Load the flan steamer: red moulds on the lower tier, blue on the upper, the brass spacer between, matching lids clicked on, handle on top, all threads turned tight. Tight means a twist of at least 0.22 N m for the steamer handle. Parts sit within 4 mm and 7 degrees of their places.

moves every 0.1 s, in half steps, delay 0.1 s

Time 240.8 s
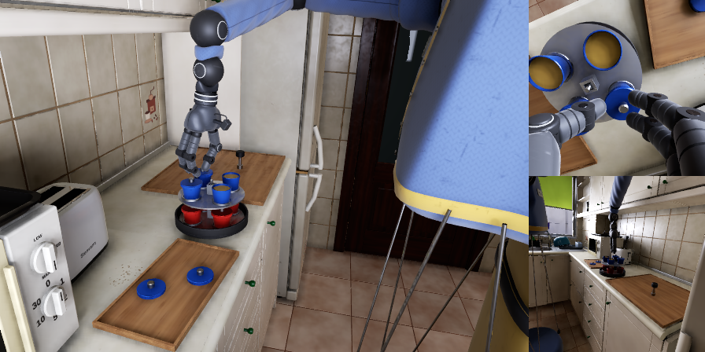C522 R461600481490600501443496418026t500475677i515523679m485523678e520478567

R513538392499492496500
R513538392498492494500e434534428
R513540392500492494500
R510538390500492494500
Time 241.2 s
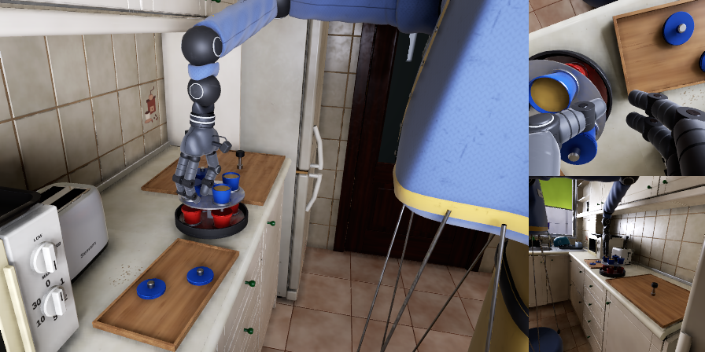C522 R463607462494600501447497415026t500475677i515523679m485523678e506485551

R512542390498492494500
R511538394499492496500
R512542400499492496500e452538419
R509542412499494496500
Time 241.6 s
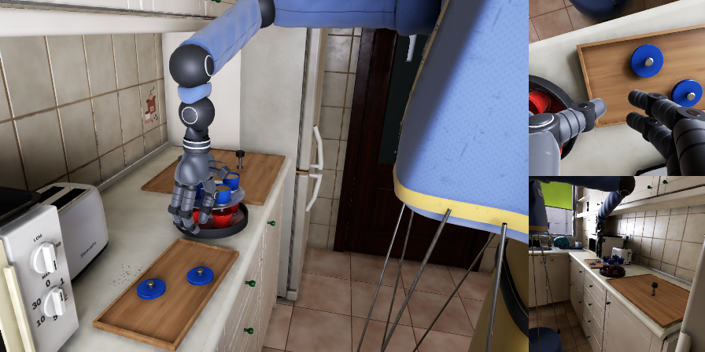C522 R465618437498600500453499412026t500475677i515523679m485523678e494494533

R508538438499496496500
R506526468499496498500
R504516488
hold
